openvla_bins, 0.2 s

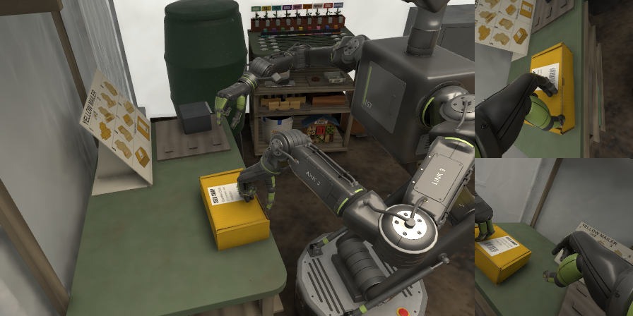R -34 -111 1073, -22 97 13, -74 -8 -67, 24, tips 15 19 124, 15 74 126, 6 44 74, -10 40 66, -22 39 59. L 57 115 917, 5 91 42, 73 26 -64, 48, tips 15 -15 124, 23 -77 125, 6 -79 125, -10 -40 67, -22 -39 59. Base. Camera 1504, -3 -81 -59

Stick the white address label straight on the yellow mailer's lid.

128 128 127 128 128 128 65 128 128 128 128 128 128 128 128 128 128 128 128 128 128 128 128 128 128 128 128 128 137 128 128 128 128 127 128 128 128 128 128 128 128 128 128 128 128 128 128
